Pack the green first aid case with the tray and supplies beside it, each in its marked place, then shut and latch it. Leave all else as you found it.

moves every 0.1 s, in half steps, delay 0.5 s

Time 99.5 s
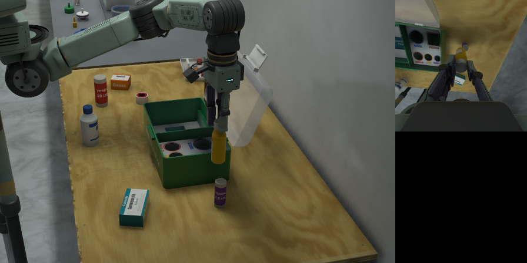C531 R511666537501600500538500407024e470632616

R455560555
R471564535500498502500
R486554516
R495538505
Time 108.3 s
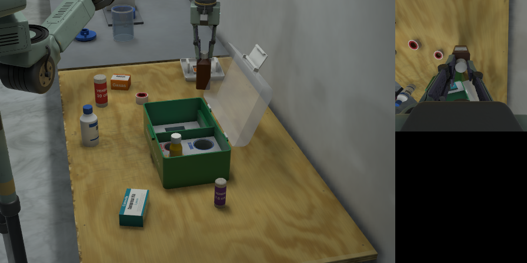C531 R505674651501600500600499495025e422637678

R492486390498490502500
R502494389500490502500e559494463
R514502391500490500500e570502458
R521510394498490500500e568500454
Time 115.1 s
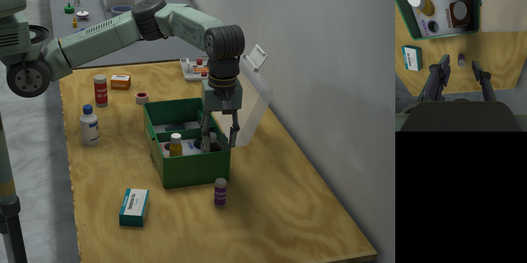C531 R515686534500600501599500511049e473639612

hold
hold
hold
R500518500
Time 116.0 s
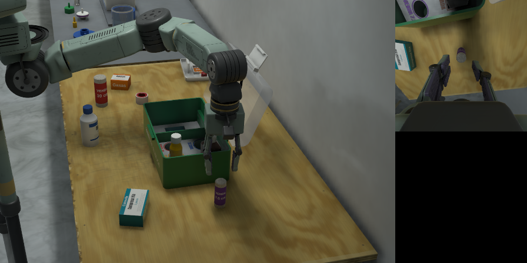C531 R516694529500600500600500508049e475644609

R500514502
hold
hold
R500500500500500500490
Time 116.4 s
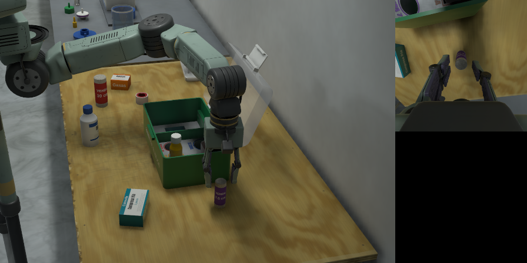C531 R516705529500600500600500508045e476648610

hold
hold
hold
hold
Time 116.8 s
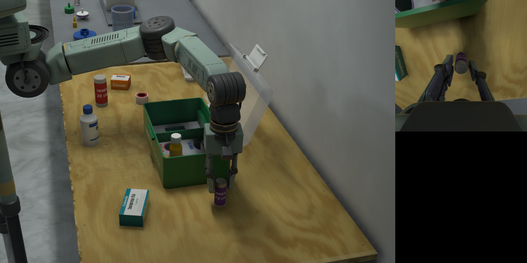C531 R516706529500600500600500508035e477649611

hold
R498476500
R496450503
R486424516
R476412529
R467410540
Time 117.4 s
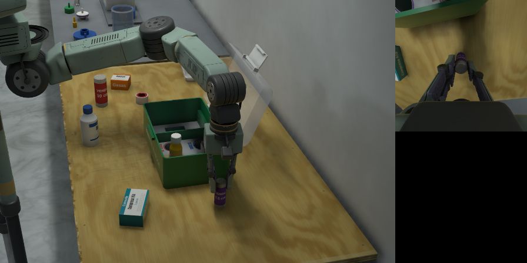C531 R516706529500600500600500508026e477649611

R460410545
R453424555
R446440562501500504500
R438462563
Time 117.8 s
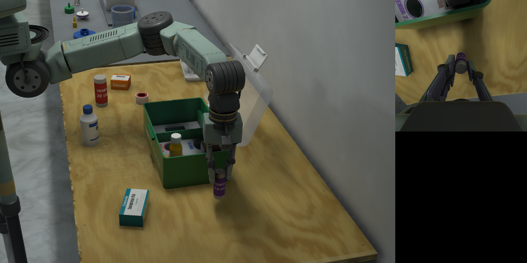C531 R514695531500600500600500508026e474642613

R436486558
R446522546
R460552533
R475572519
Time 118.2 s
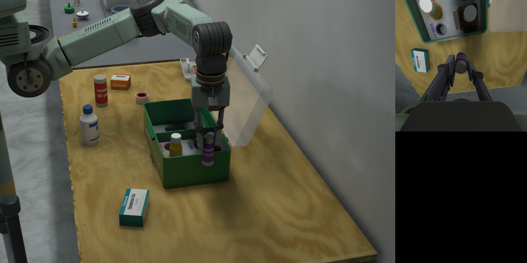C531 R506678542500600499600500508026e468634625

R489572509
R496558503500500502500
R498538500
R500518500
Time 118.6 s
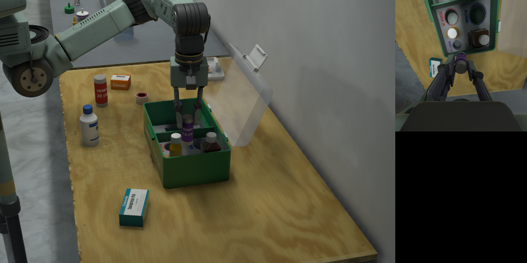C531 R494678552499600500600501508026e464634637

hold
hold
hold
hold
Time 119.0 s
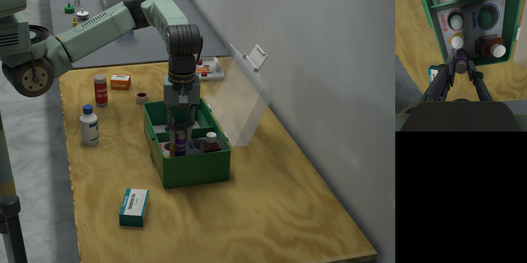C531 R492691554498600500600502508026e465639640

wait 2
R500502500
R500504500500500498500
R500508500
R500510500
R500510500
R500510500
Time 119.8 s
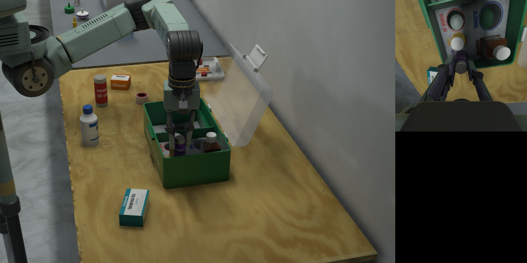C531 R492692554498600500600502508026e465639640

R500510500
R500512500
R500512500
R500510500
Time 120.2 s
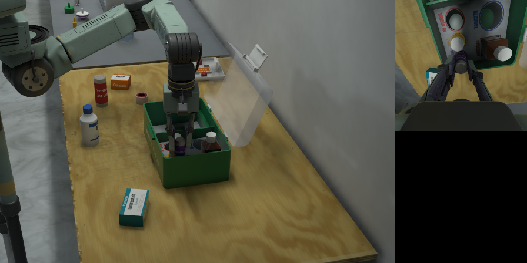C531 R492694554499600500600501508026e465640640

R500510500
R500512500
R500512500
R500512500
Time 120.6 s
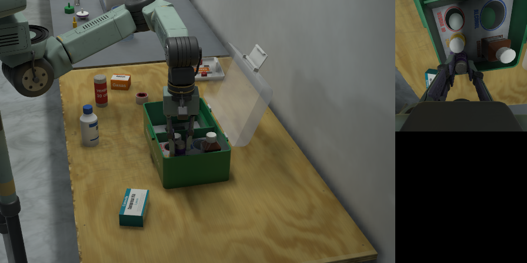C531 R492696554499600500600501508026e465641640

R500510500
R500510500
R500510500
R500510500
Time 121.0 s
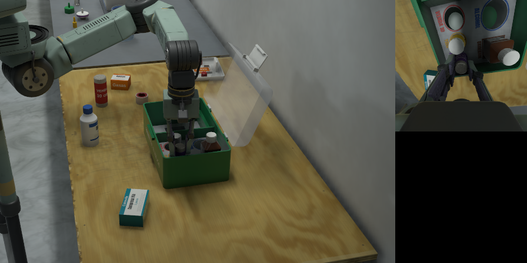C531 R492699554499600500600501508026e465642640

R500512500
R500512500
R500512500
R500510500
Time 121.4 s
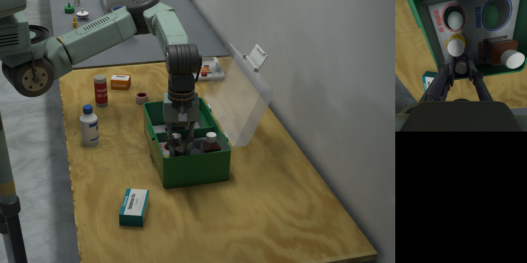C531 R492701554499600500600501508026e466643641

R500510500
R500510500
R500508500
hold
